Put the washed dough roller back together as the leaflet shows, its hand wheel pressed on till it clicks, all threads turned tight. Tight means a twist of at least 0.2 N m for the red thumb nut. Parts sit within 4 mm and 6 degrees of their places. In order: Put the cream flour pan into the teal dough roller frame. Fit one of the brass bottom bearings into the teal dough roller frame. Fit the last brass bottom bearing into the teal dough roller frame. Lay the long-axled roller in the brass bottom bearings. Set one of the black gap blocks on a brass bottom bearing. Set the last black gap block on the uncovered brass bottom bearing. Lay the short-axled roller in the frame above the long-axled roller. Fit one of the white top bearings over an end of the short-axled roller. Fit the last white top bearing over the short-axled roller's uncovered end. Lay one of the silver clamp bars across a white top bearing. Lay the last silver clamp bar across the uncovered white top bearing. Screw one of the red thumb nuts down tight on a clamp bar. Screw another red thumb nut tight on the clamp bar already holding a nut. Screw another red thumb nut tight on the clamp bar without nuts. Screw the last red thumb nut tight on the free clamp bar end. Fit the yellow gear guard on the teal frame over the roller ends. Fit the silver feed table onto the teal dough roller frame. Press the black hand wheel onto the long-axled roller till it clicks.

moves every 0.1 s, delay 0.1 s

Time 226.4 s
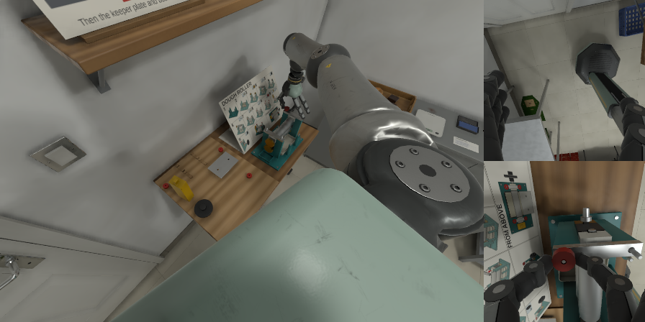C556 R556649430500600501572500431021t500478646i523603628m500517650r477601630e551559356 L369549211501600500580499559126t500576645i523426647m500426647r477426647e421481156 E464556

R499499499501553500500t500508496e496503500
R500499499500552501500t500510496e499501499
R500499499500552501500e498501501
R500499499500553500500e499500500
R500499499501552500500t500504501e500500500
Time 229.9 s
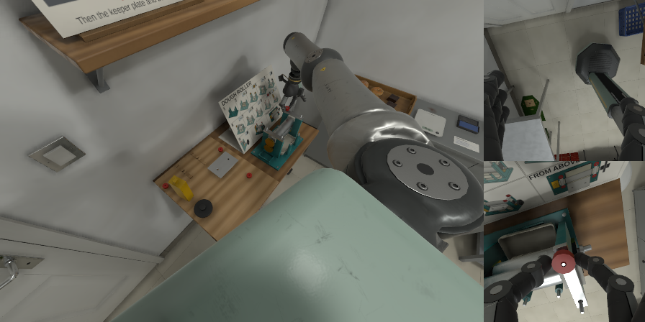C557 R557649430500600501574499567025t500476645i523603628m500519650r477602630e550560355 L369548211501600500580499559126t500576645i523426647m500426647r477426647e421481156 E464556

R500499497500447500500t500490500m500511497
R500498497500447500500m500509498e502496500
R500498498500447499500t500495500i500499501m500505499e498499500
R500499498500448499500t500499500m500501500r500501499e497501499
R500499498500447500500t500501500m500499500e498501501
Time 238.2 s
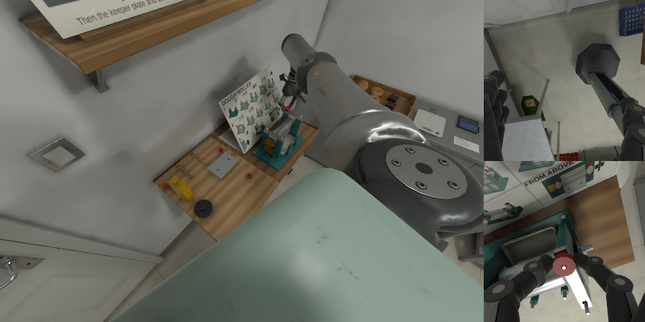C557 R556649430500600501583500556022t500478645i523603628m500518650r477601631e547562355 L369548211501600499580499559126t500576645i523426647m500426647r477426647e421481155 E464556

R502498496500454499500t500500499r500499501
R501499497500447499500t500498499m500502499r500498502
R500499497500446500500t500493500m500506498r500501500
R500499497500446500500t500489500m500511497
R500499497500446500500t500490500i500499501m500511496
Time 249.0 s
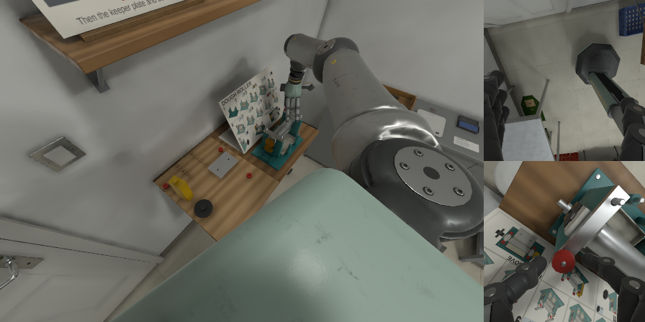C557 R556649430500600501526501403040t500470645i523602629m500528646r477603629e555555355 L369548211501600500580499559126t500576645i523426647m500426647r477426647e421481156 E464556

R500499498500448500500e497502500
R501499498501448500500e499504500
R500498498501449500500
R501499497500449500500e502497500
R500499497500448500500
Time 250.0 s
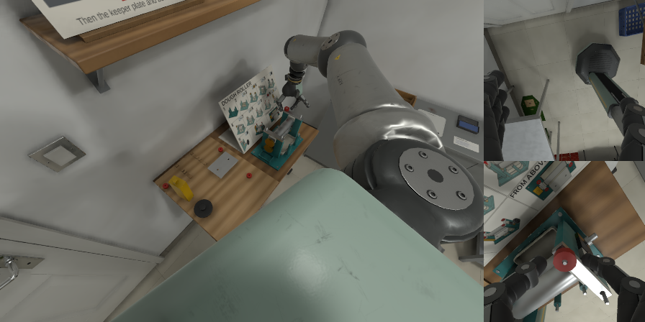C557 R556649430500600501597500524040t500470645i523602629m500528646r477603629e557552355 L369548211501600500580499559126t500576645i523426647m500426647r477426647e421481156 E464556

Rt500501500m500499500
Rt500505500m500495500
hold
Rt500505500m500495500
Rt500505500m500495500
Rt500505500m500496500
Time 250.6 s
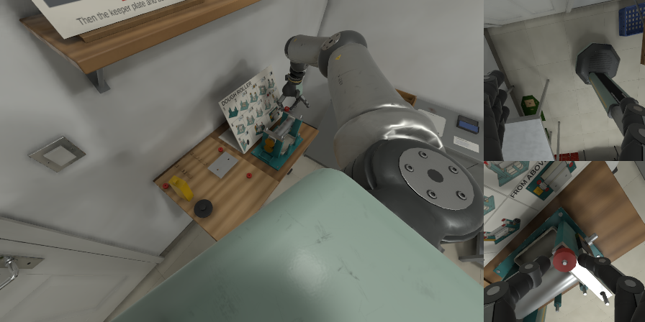C557 R556649430500600501597500524028t500476645i523602629m500522646r477603629e557552355 L369548211501600500580499559126t500576645i523426647m500426647r477426647e421481156 E464556

Rt500504500m500495500
Rt500504500m500495500
Rt500504500m500501500
Rt500506498i500499501m500490496r500499501
Rt500520492i500496504m500470485r500495504
Rt500531483i500494505m500454470r500494505
Rt500533481i500494505m500452466r500494505
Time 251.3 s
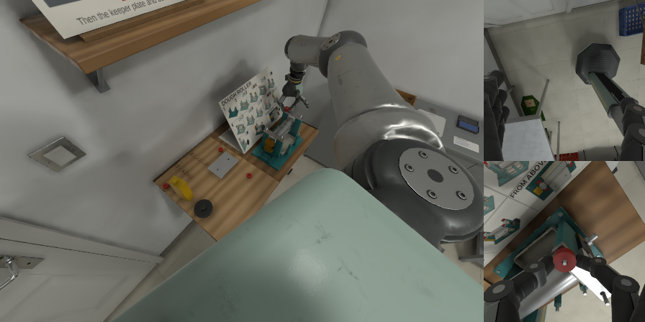C557 R556649430500600501597500524019t500481644i523601631m500518646r477600631e557552355 L369548211501600500580499559126t500576645i523426647m500426647r477426647e421481156 E464556

Rt500534480i500492506m500452466r500494505
Ri500495504r500494505
Rt500533481i500497502r500493505
Ri500499501r500493504
Rr500494504
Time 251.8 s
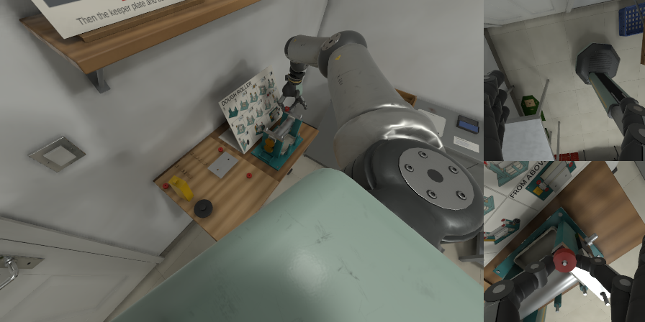C557 R556649430500600501597500524018t500482644i523590640m500517646r477589639e557552355 L369548211501600500580499559126t500576645i523426647m500426647r477426647e421481156 E464556

Ri500498501r500494504
Ri500499501r500493504
Ri500499501r500497502
Ri500507494r500508494
Ri500510492r500517489
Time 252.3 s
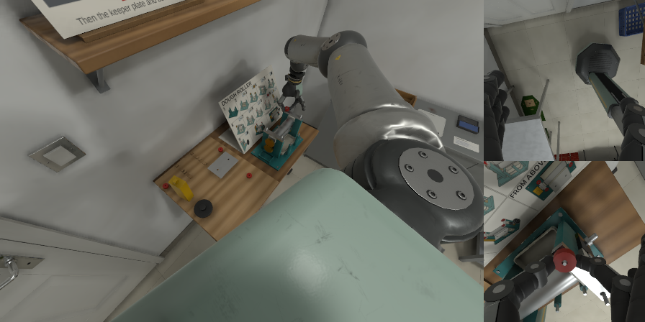C557 R556649430500600501597500524018t500482644i523589640m500517646r477583643e557552355 L369548211501600500580499559126t500576645i523426647m500426647r477426647e421481156 E464556

Ri500508494r500516489
Ri500508494r500513489
Ri500507494
Ri500507494
Ri500507494r500505496
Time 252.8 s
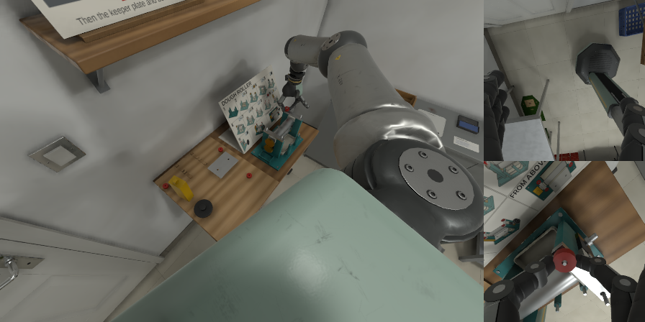C557 R556649430500600501597500524018t500482644i523597634m500517646r477600632e557552355 L369548211501600500580499559126t500576645i523426647m500426647r477426647e421481156 E464556

Ri500507493
hold
hold
R500498499500522500500
R500497499500544500500
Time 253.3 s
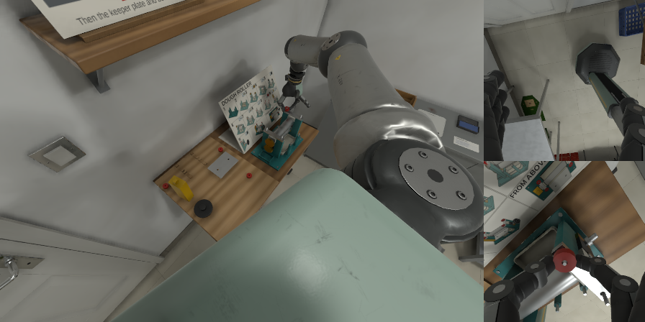C557 R556649430500600501599500511018t500482644i523600631m500517646r477604627e557553355 L369548211501600500580499559126t500576645i523426647m500426647r477426647e421481156 E464556

R500497499501551500500
R501497499501552500500
R501497499500552501500
R501497499500552501500
R502497499500553500500
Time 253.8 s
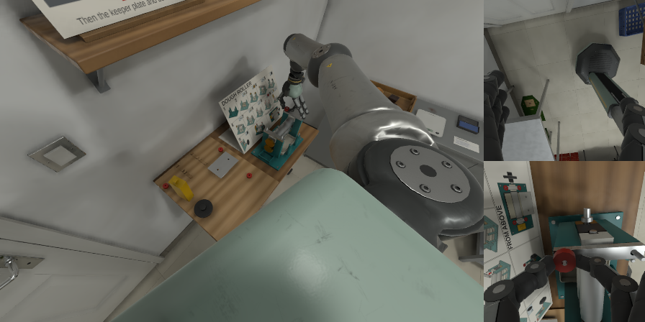C557 R556649430500600501571501430018t500482644i523600631m500517646r477605627e553558355 L369548211501600500580499559126t500576645i523426647m500426647r477426647e421481156 E464556

R502497499500552500500e487509500
R502497498501552500500e499501499
R502497498501552500500
R502497498500553500500e498500500
R502496497500550500500e503496500
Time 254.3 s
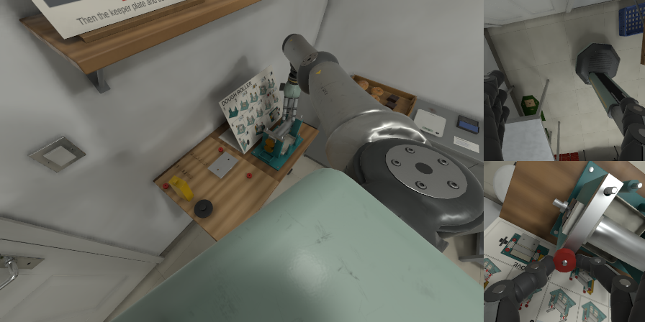C557 R556649430500600501471501404018t500482644i523600631m500517646r477605627e548562355 L369548211501600500580499559126t500576645i523426647m500426647r477426647e421481155 E464556

R502496497501531500500e505496499
hold
hold
hold
R502497497500514500500
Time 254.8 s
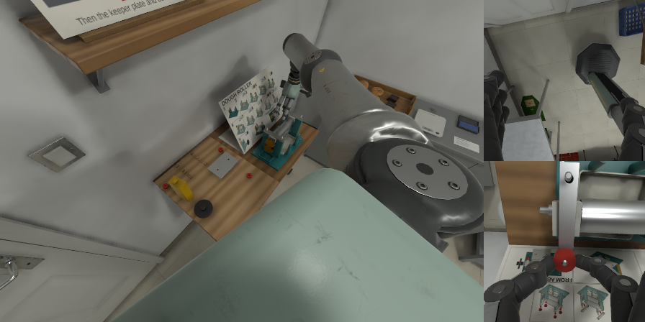C557 R556649430500600501446501416018t500482644i523600631m500517646r477605627e549561355 L369548211501600499580499559126t500576645i523426647m500426647r477426647e421481155 E464556

R502497497500527500500e496502500
R502496496500531500500
R502496496500531500500e498501500
R501497496500532500500e502498500
R501496496501532500500e501499500
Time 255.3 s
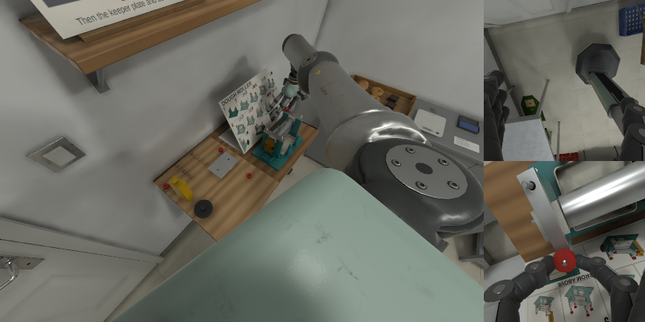C557 R556649430500600501410500456018t500482644i523600631m500517646r477605627e548562355 L369548211501600499580499559126t500576645i523426647m500426647r477426647e421481155 E464556

R501496496501532500500e499500500
R501497496500532500500e500499500
R501496496500532500500e498500500
R500496496500529500500e500499500
R500496496500519500500e502497500
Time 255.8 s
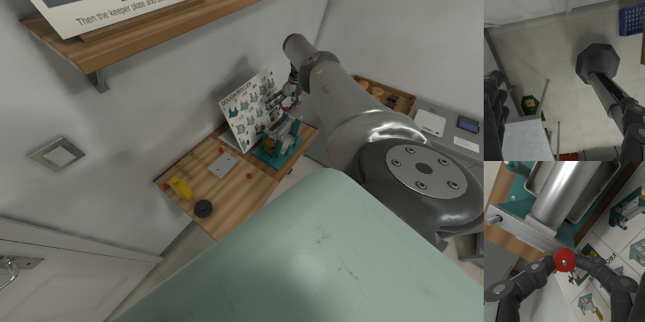C557 R556649430500600501400500508018t500482644i523600631m500517646r477605627e548562355 L369548211501600499580499559126t500576645i523426647m500426647r477426647e421481155 E464556

R500496496
hold
hold
R500496496500513500500
R500496496500526500500e496502500
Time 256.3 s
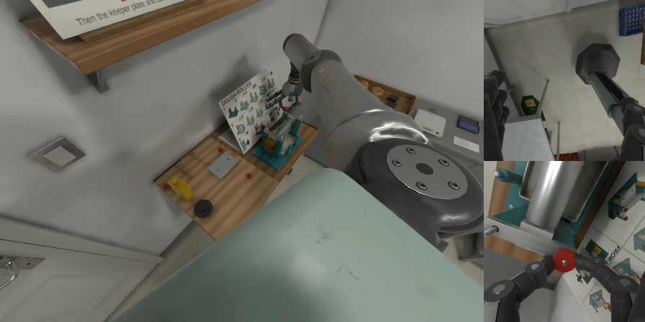C557 R556649430500600501403499525018t500482644i523600631m500517646r477605627e548562355 L369548211501600499580499559126t500576645i523426647m500426647r477426647e421481155 E464556

R500496496500531500500e499500500
R500496496500531500500e498500500
R499496496500531500500e500498500
R499496496500531500500e498500500
R499496497500531500500e498499501
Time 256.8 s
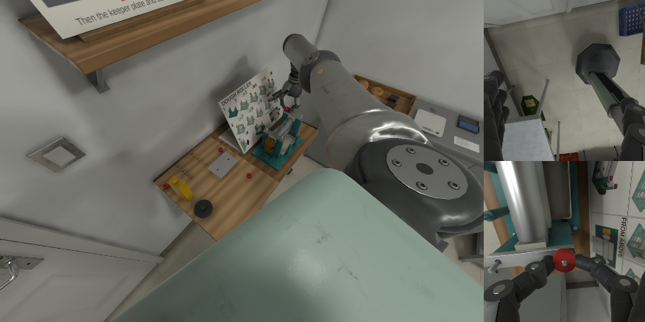C557 R556649430500600501429499570018t500482644i523600631m500517646r477605627e548561355 L369548211501600499580499559126t500576645i523426647m500426647r477426647e421481155 E464556

R499496497500531500500e499499500
R499496497501531500500e498501500
R499497497501529500500e500499500
R499497497500519500500
hold
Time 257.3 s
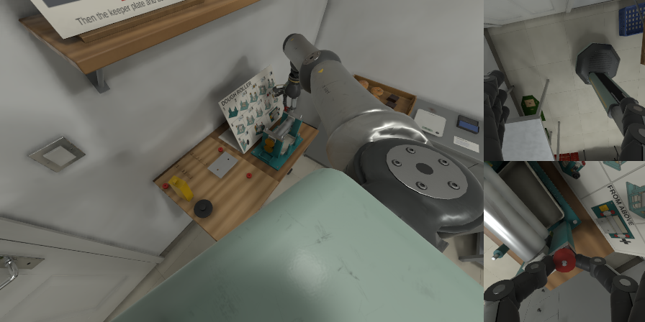C557 R556650430500600501475499597018t500482644i523600631m500517646r477605627e548562355 L369548211501600499580499559126t500576645i523426647m500426647r477426647e420481155 E464556

hold
hold
Rt500518492i500503498m500472487
Rt500501500i500501500m500499500
R500497497t500499500m500500501
Ri500499501m500500499
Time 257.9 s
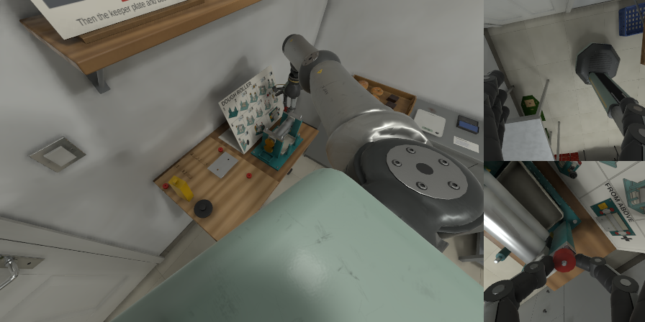C557 R556649430500600501476499597021t500480644i523601630m500519647r477605627e548562355 L369549211501600500580499559126t500576645i523426647m500426647r477426647e420481156 E464556

Rt500500499m500500499
Rt500500499m500500499
R501499497t500496499m500504499
Rt500491500i500501499m500508500r500499501
Rt500491500i500502498m500508500
R501498497500498500500t500494501m500505501r500498502
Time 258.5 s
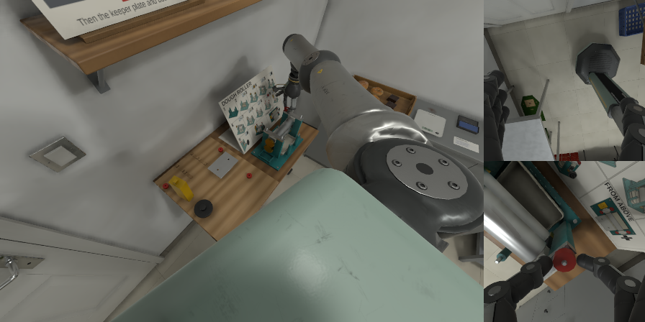C557 R557649430500600501477499597030t500476644i523600631m500523646r477605627e548562355 L369549211501600500580499559126t500576645i523426647m500426647r477426647e421481156 E464556

R501496497500487500500
R501494497500474500500i500503497
R501492497500466500500i500504497
R499490494500464500500
R491490485500473500500
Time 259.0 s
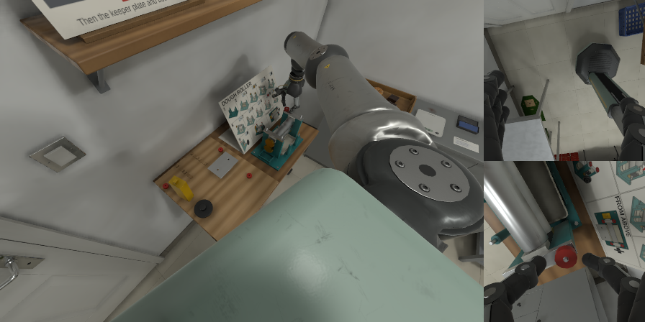C557 R557647430500600501440500580041t500470645i523601631m500528647r477603629e555555355 L369549211501600500580499559126t500576645i523426647m500426647r477426647e421481155 E464556

R482489475500483500500i500501499
R474490466500482500500
R469495460500476500500e534485489
R467498458500475501500e525489490
R466499457499476500500e517493493 Le499499502
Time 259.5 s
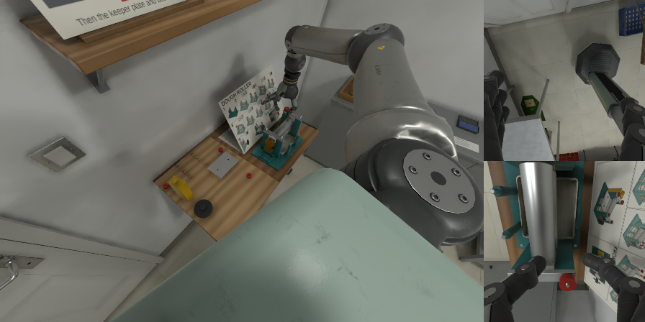C557 R547643417501600501415500552041t500470645i523603629m500528647r477603629e574546351 L369548211501600500580499559126t500576645i523426647m500426647r477426647e420481156 E464556

R467500457499476500500e512496495
R467500458499476500500
R469500458499477500500
R468498459499477501500
R469502458499476501500
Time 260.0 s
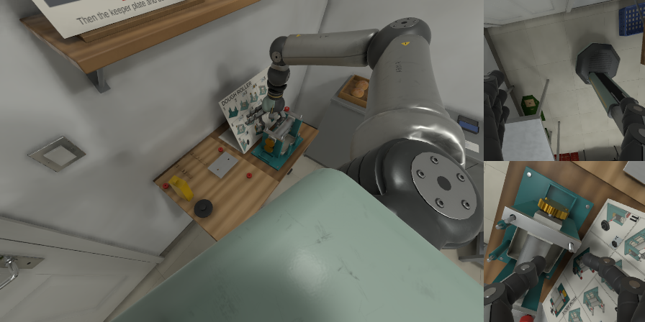C557 R529643394501600501400501509041t500470645i523603629m500528647r477603629e581544348 L369548211501600499580499559126t500576645i523426647m500426647r477426647e421481156 E464556

R470506458499474500500e491497504
R473514459500474500500
R478522461500476500500
R485531464499477500500
R490537468499477501500
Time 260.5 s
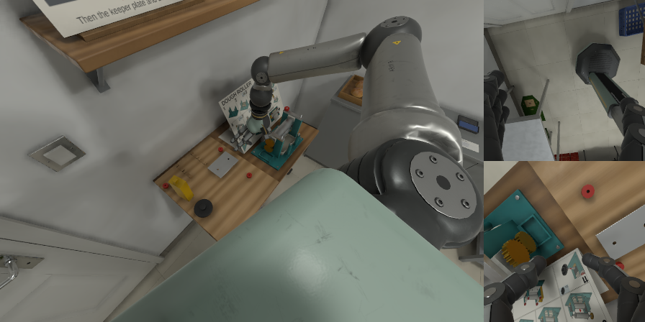C557 R513651370501600501409501458041t500470645i523603629m500528647r477603629e575546351 L369548211501600500580499559126t500576645i523426647m500426647r477426647e421481156 E464556

R492541469499475501500e488522505 Le499499501
R493541471500474501500
R494540474500479501500
R495538477500485500500
R497524486500491500500
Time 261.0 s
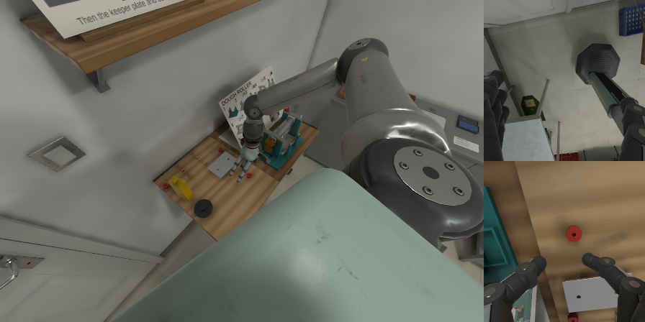C557 R509672356500600500434500425041t500470645i523603629m500528647r477603629e569555353 L369548211501600500580499559126t500576645i523426647m500426647r477426647e421481156 E464556

R499508494
R501500499
hold
hold
hold
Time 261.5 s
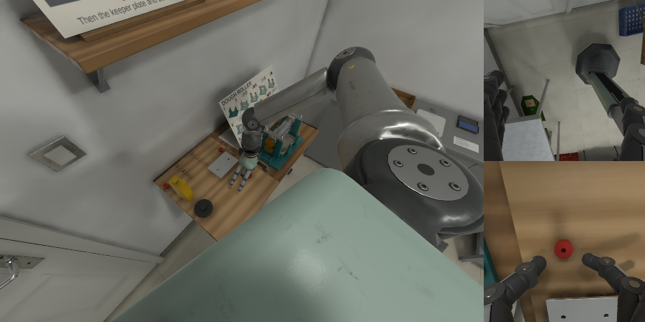C557 R508678353501600500440500420041t500470645i523603629m500528647r477603629e566559353 L369548211501600500580499559126t500576645i523426647m500426647r477426647e421481156 E464556

hold
R500500501
hold
R501499500
hold
hold
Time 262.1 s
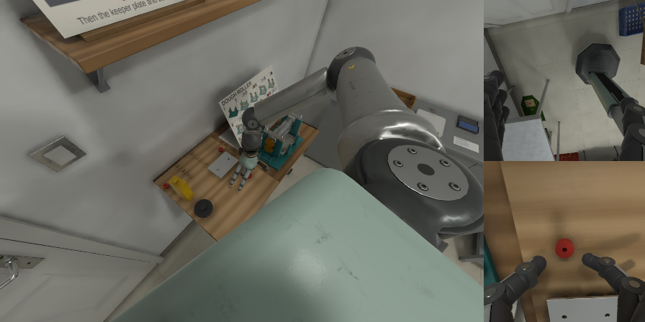C557 R508678353501600500440500420041t500470645i523603629m500528647r477603629e566559353 L369548211501600500580499559126t500576645i523426647m500426647r477426647e421481156 E464556

R501509499501500501500
R500519499501499501500
R500520499
R500515499
R501508499
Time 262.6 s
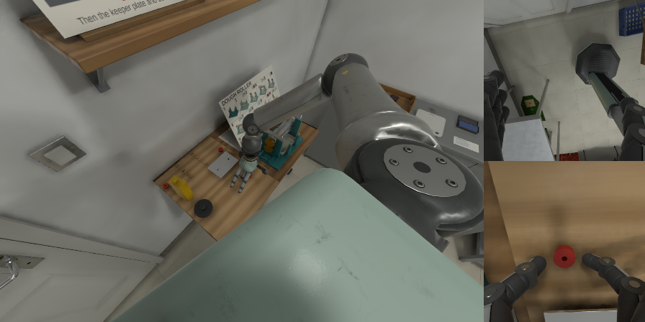C557 R508686353500600500440500420041t500470645i523603629m500528647r477603629e564563353 L369548211501600500580499559126t500576645i523426647m500426647r477426647e421481156 E464556

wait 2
Rt500501500
Rt500502500m500498500
Rt500505500m500495500
hold
Rt500505500m500495500
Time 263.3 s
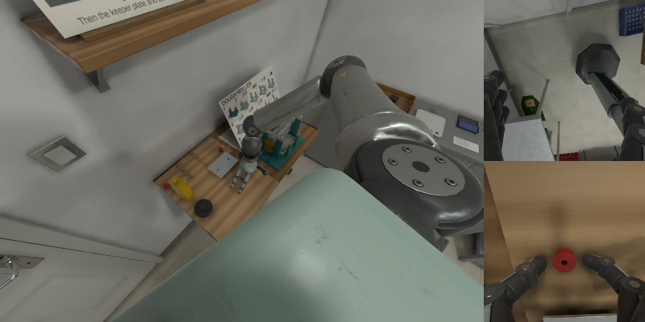C556 R508687353500600500440500420039t500471645i523603629m500527647r477603629e564564353 L369548211501600500580499559126t500576645i523426647m500426647r477426647e421481156 E464556

Rt500505500m500495500
Rt500505500m500495500
Rt500505500m500495500
Rt500505500m500495500
Rt500505500m500495500
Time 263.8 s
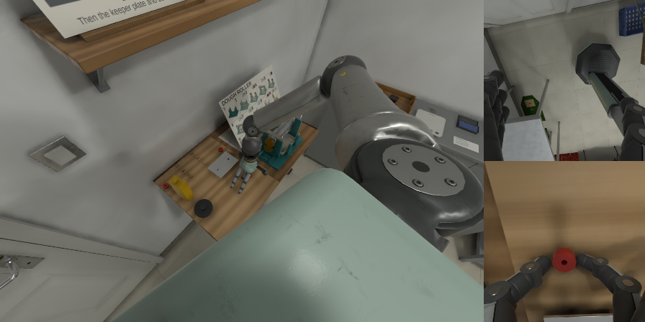C556 R508687353500600501440501420026t500476645i523603629m500520647r477603629e564564353 L369548211501600500580499559126t500576645i523426647m500426647r477426647e421481156 E464556

Rt500501500m500499500
Rt500504499i500498501m500494498r500499501
Rt500508497i500494505m500488495r500496504
Rt500511496i500494505m500484493r500494505
Ri500494505m500485494r500493506
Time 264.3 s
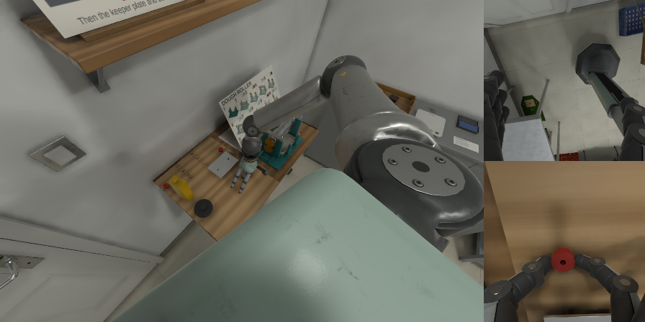C556 R508687353500600501440501420022t500478645i523599632m500517646r477601631e564563353 L369548211501600500580499559126t500576645i523426647m500426647r477426647e421481156 E464556

Rt500511497i500494505r500494505
Ri500493505r500494505
Ri500493504r500493505
Ri500493504
Ri500493504
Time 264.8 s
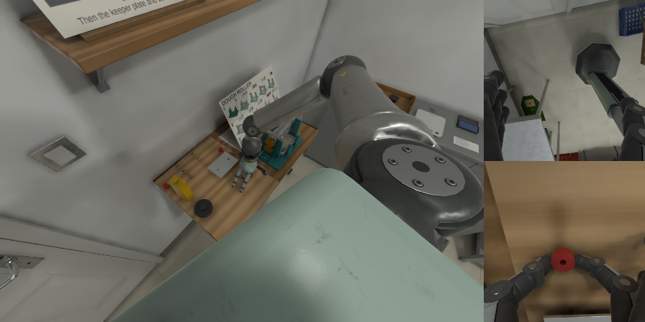C556 R508687353500600501440501420021t500478645i523589639m500517646r477591639e564564353 L369548211501600500580499559126t500576645i523426647m500426647r477426647e421481156 E464556

Ri500493504r500497502
R501497498t500511496i500493504
R501481498i500493503e506489500
R502463500t500509497m500488496e511478500
R508454505t500508498m500489497
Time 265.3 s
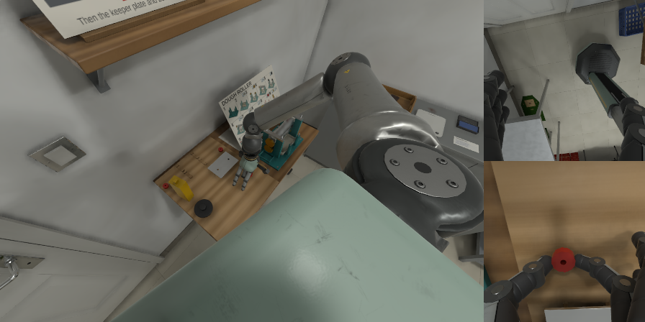C557 R508681353500600501440500420020t500479645i523579644m500517646r477588641e565562353 L369548211501600500580499559126t500576645i523426647m500426647r477426647e421481156 E464556

R515453510500497500500t500509497m500487496
R519460516500484500500t500510497m500485495
R523467521500470499500m500484494e527489490 Le498499501
R528471527500465499500
R532473530500467500500
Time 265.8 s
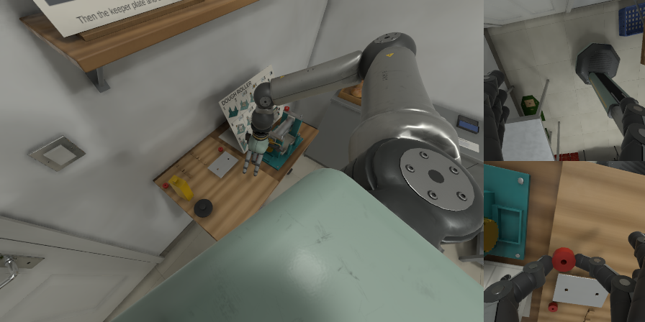C556 R517659362500600501467501406021t500479645i523578645m500517646r477587641e579551349 L369548211501600500580499559126t500576645i523426647m500426647r477426647e421481157 E464556

R533472531500467500500
R533472531500467499500
R533474532501467499500
R534477533501467500500
R535482534501467500500e507492494
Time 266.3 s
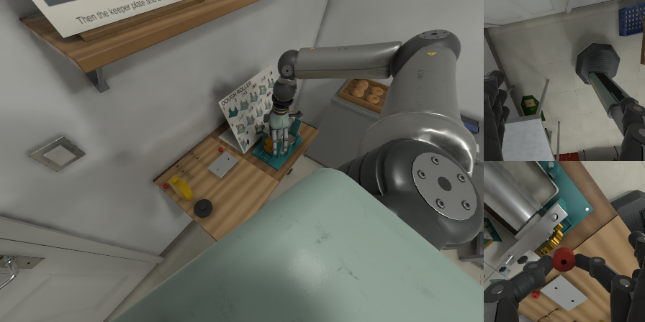C557 R537643382499600500535500406021t500479645i523578645m500517646r477587641e594546341 L369548211501600500580499559126t500576645i523426647m500426647r477426647e421481157 E464556

R537486536501467499500e502492498
R537491536501467499500
R538496537500467499500
R538498537501467499500
R536499536501467499500
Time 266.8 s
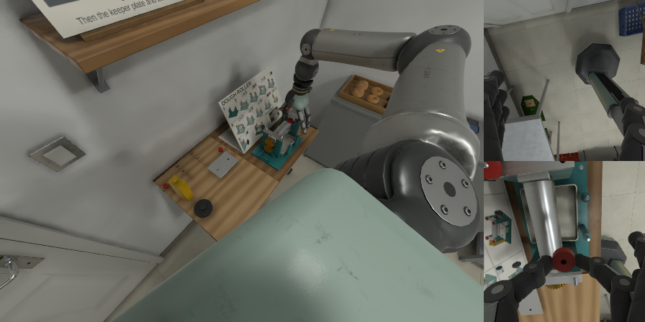C557 R558639402500600500583500444021t500479645i523578645m500517646r477587641e593544341 L369548211501600500580499559126t500576645i523426647m500426647r477426647e421481156 E464556

R533500532501465499500
R529501528501465500500
R524505522501478500500
R517509517501492499500
R509507508
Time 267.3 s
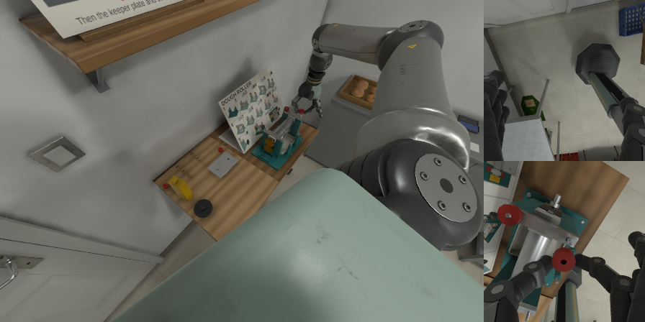C557 R572642417500600500599500487021t500479645i523578645m500517646r477587641e583545347 L369548211501600500580499559126t500576645i523426647m500426647r477426647e421481156 E464556

R503502502t500507498m500489496
Rt500505498m500491497
Rt500504499i500502500m500493498r500501499
Ri500504499r500502499
R500498498i500504498
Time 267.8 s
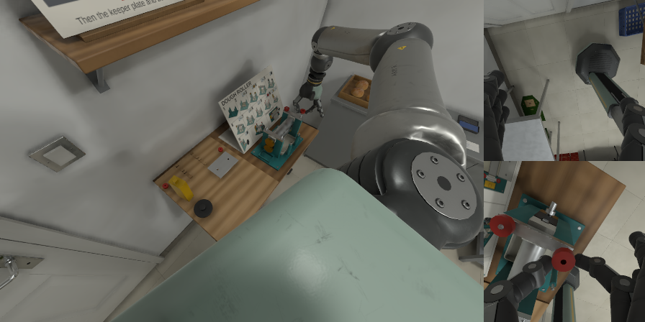C557 R573643418500600501599500487022t500478645i523580644m500518647r477588641e582546347 L369548211501600500580499559126t500576645i523426647m500426647r477426647e421481156 E464556

Ri500507496r500503498
Ri500507496r500502498
Ri500507496r500502498
Ri500507496r500504497
Ri500506496r500506495
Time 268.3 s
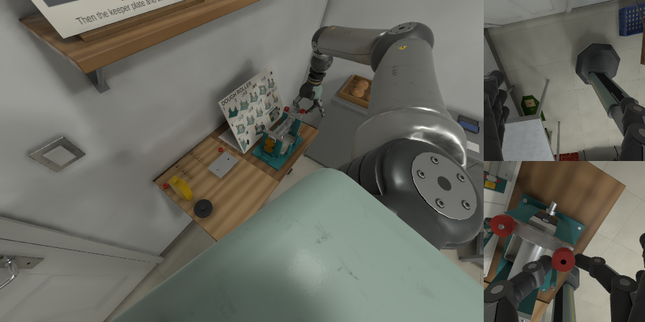C557 R573642418501600501599500487022t500478645i523588640m500518647r477591638e583545347 L369548211501600499580499559126t500576645i523426647m500426647r477426647e421481156 E464556

Ri500506496r500506495
Ri500506495r500506495
Ri500506495r500506495
hold
hold
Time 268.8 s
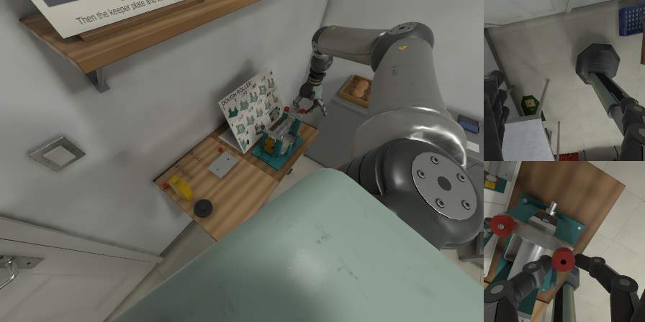C557 R573642418501600501599500487022t500478645i523597633m500518647r477599632e583545347 L369548211501600500580499559126t500576645i523426647m500426647r477426647e421481156 E464556

hold
hold
R499499497
hold
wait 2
R500501497
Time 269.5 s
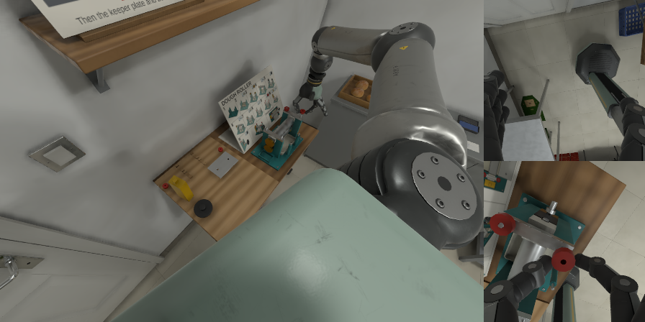C557 R573643418501600501599500487022t500478645i523598632m500518647r477600630e583545347 L369548211501600500580499559126t500576645i523426647m500426647r477426647e421481156 E464556

R500502496
R500502496
R500501497
R500502498
R500503499
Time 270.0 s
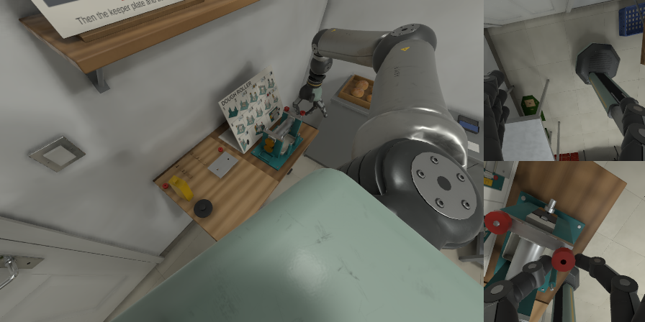C557 R573644417501600501599499487022t500478645i523598632m500518647r477600630e584546347 L369548211501600500580499559126t500576645i523426647m500426647r477426647e421481156 E464556

R499502499
hold
hold
hold
R500502499
R500505499
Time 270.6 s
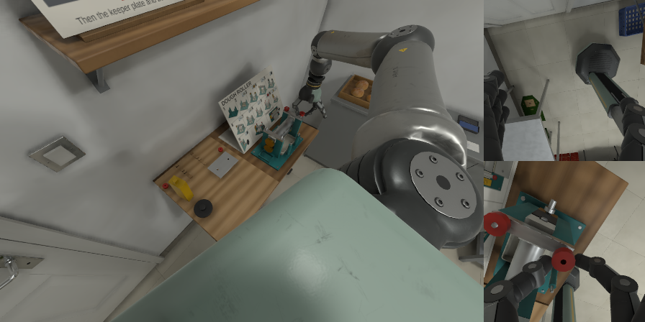C557 R573645417501600501599500487022t500478645i523598632m500518647r477600630e583546347 L369548211501600500580499559126t500576645i523426647m500426647r477426647e421481156 E464556

R500505499
R500503500501504500500
R499501500501522500500
R500499500501541500500
R500498499500550501500
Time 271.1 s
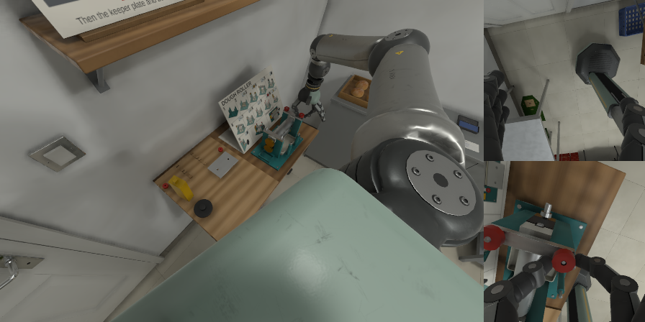C557 R573648417501600501594500465022t500479645i523598632m500518647r477600630e583548347 L369548211501600500580499559126t500576645i523426647m500426647r477426647e421481156 E464556

R500498499500551501500
R500499499500552500500
R500498499500551500500
R500498499501552500500
R500499499501551500500
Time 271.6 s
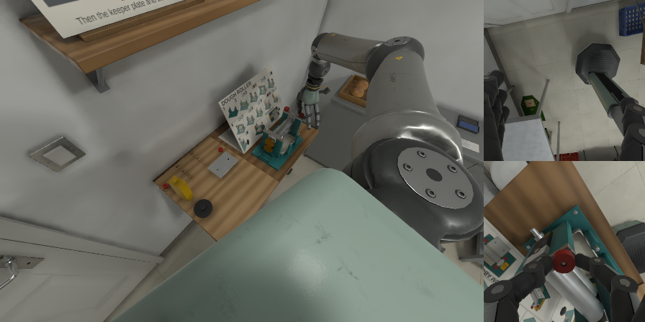C557 R573648417501600501523500403021t500479645i523598632m500518647r477600630e583552347 L369548211501600500580499559126t500576645i523426647m500426647r477426647e421481156 E464556

R500498499500551501500
R500498499500552501500
R500499499500552500500
R500498499501551500500
R500498499501551500500i500502498r500501499
